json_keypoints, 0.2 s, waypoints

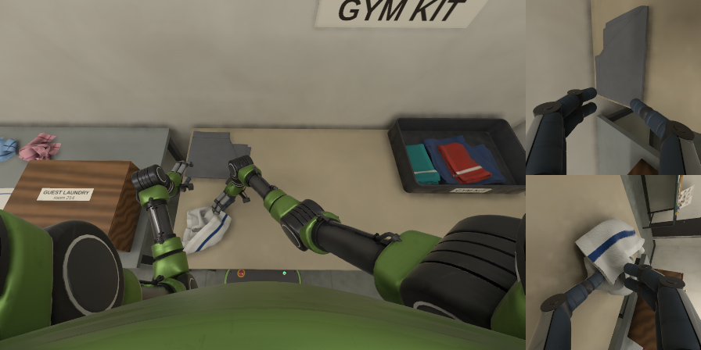R 377 179 63, -59 57 -57, -41 40 82, 29, tips 0 -24 146, 12 23 147, -12 22 147. L 498 303 163, 74 -20 -64, -63 11 -77, 46, tips 0 32 145, 12 -31 147, -12 -31 147. Base. Head 0 64. Camera 95 2 968, 44 0 -90, 0 -100 0
{"right": {"points": [447.2, 109.9, 132.4, 387.0, 168.8, 43.5, 367.0, 188.4, 83.4], "thumb": [0.0, -23.6, 145.8], "index": [11.5, 22.5, 146.8], "middle": [-11.5, 22.0, 147.1]}, "left": {"points": [409.1, 327.1, 239.2, 477.3, 306.4, 137.1, 518.9, 298.8, 187.9], "thumb": [0.0, 32.2, 145.5], "index": [11.5, -31.3, 146.8], "middle": [-11.5, -30.8, 146.6]}, "base": [0.0, 0.0, 0.000], "head": [-0.001, 1.117]}

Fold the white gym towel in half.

{"right": {"points": [446.8, 109.8, 136.9, 386.4, 168.7, 48.1, 366.5, 188.3, 88.1], "index": [11.5, 22.6, 146.7], "middle": [-11.5, 22.1, 147.0]}, "left": {"points": [409.1, 327.0, 239.1, 477.2, 306.4, 137.0, 518.9, 298.8, 187.8], "thumb": [0.0, 32.3, 145.4], "index": [11.5, -31.6, 146.7], "middle": [-11.5, -30.8, 146.5]}, "base": [0.1, -0.1, 0.000]}
